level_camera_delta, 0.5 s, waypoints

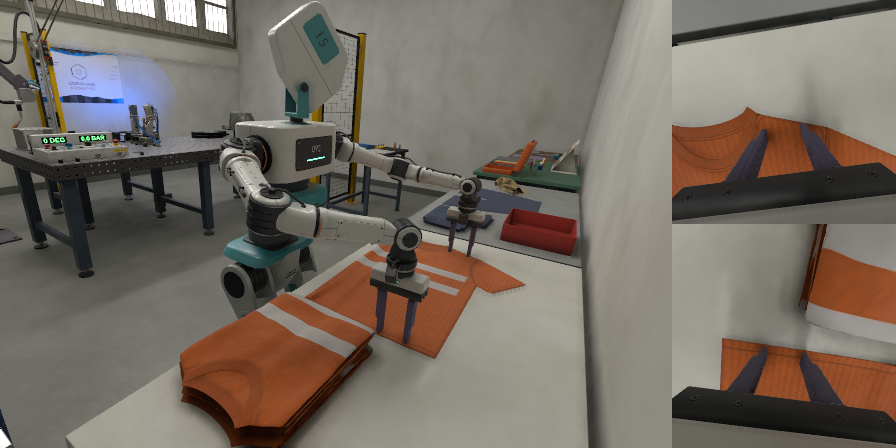R 168 534 723, 0 100 0, -84 0 55, 59. L 510 534 1250, 1 100 0, 84 -1 -55, 59. Base. Camera 1349, 2 34 94, 100 -5 0

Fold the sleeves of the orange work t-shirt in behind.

R500503500499500499484 L500502500500500500490
